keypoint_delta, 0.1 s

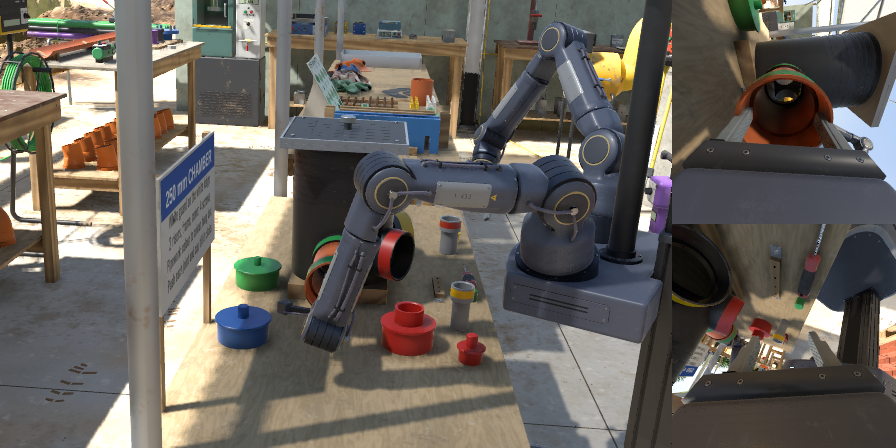R 377 567 1964, -24 70 -67, 93 37 5, 70. L 23 645 1596, 7 0 100, 17 -99 -1, 89. Base. Camera 1420, 1 30 95, 100 -4 0

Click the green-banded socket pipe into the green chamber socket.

R500500500501500500501500500 L500500503501495500500504500 B500500500
